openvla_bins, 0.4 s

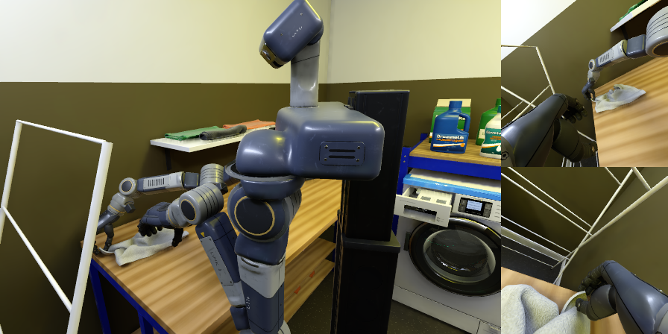R -531 291 937, -6 97 22, -82 7 -57, 12, tips 15 32 124, 21 58 126, 4 61 125, -13 61 122, -28 63 109. L -221 178 693, -21 80 56, 80 47 -38, 50, tips 15 -14 124, 21 -79 125, 4 -80 125, -12 -80 121, -28 -82 109. Base. Camera 1354, -3 -96 -28

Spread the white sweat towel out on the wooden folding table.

131 127 130 128 128 128 1 128 132 128 128 121 127 128 123 128 128 123 128 128 123 128 128 128 128 128 128 128 134 128 128 128 128 128 128 128 128 128 128 128 128 128 128 128 128 128 128
